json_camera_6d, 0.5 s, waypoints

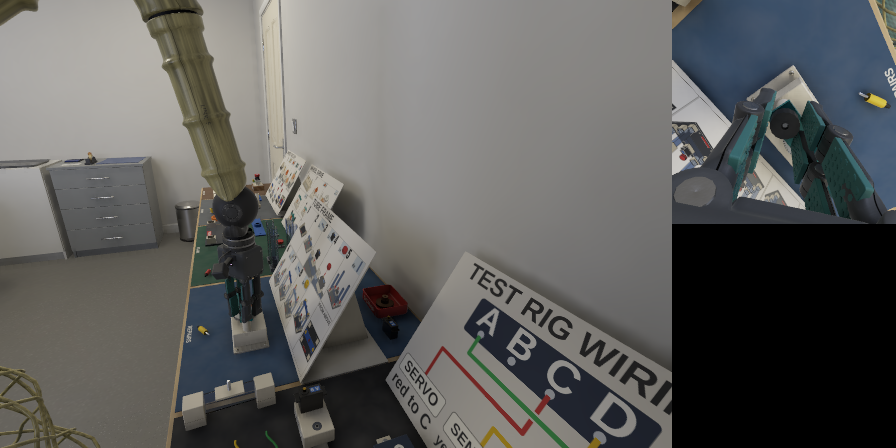R -200 183 733, -1 94 34, -84 -19 51, 27. Camera 520, 1 -94 -34
{"arm": {"position": [-0.200, 0.183, 0.733], "rotation": [-0.543, 0.278, -0.793, -0.840, -0.194, 0.507], "gripper": 0.027}}

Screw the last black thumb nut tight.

{"arm": {"position": [-0.198, 0.187, 0.734], "rotation": [-0.324, 0.311, -0.894, -0.946, -0.117, 0.302], "gripper": 0.034}}
